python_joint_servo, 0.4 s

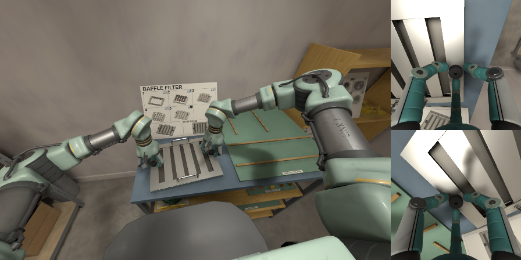R joints 103 32 -123 103 -105 73 -157, 491 -171 903, 0 0 -100, 92 40 0, 34, tips 0 -25 147, 21 13 146, -22 12 147. L joints 71 29 -77 104 -146 120 151, 476 115 903, 0 0 -100, -50 87 0, 34, tips 0 25 147, 22 -12 147, -21 -12 146. Torso joints 390. Base. Camera 108 -15 1430, 72 -13 -68, -18 -98 0
right.servo_j([1.793, 0.552, -2.150, 1.795, -1.831, 1.270, -2.739])
right.gripper.move(0.034)
right.move_thumb(0.000, -0.025, 0.147)
right.move_index(0.021, 0.013, 0.146)
right.move_middle(-0.022, 0.012, 0.147)
left.servo_j([1.242, 0.510, -1.340, 1.814, -2.551, 2.096, 2.629])
left.gripper.move(0.034)
left.move_thumb(0.000, 0.025, 0.147)
left.move_index(0.022, -0.012, 0.147)
left.move_middle(-0.021, -0.012, 0.146)
torso.move(0.390)
base.move(0.000, 0.000, 0.000)

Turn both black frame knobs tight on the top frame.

right.servo_j([1.792, 0.552, -2.150, 1.794, -1.831, 1.270, -2.737])
right.gripper.move(0.026)
right.move_thumb(0.000, -0.019, 0.146)
right.move_index(0.018, 0.010, 0.146)
right.move_middle(-0.016, 0.009, 0.146)
left.servo_j([1.244, 0.508, -1.341, 1.814, -2.551, 2.097, 2.628])
left.gripper.move(0.027)
left.move_thumb(0.000, 0.020, 0.147)
left.move_index(0.017, -0.010, 0.147)
left.move_middle(-0.017, -0.010, 0.146)
